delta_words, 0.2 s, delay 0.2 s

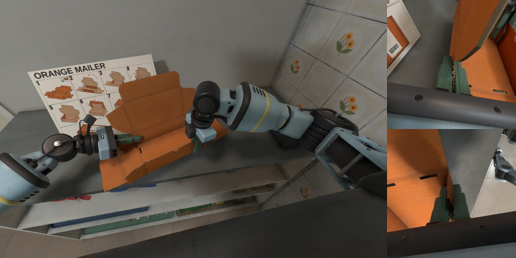R 6 440 304, -15 99 -7, 49 1 -87, 8. L -209 421 333, 82 34 46, 50 -3 -87, 2. Base. Head -12 48. Camera 506, 0 75 67, 100 0 0

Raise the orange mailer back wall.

R left 17 near 11 cw 7 close 1 L left 9 down 1 away 19 cw 8 close 1 B500500500
